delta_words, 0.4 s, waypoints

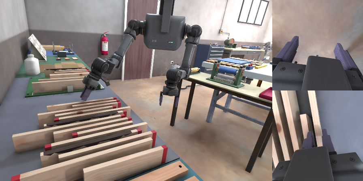R -273 385 848, -42 88 -22, -46 0 89, 24. L 254 463 1000, 0 100 0, -100 0 7, 94. Base. Camera 489, 3 35 93, 100 -7 0

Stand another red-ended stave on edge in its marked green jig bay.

R down 20 tipaway 0 B500500500
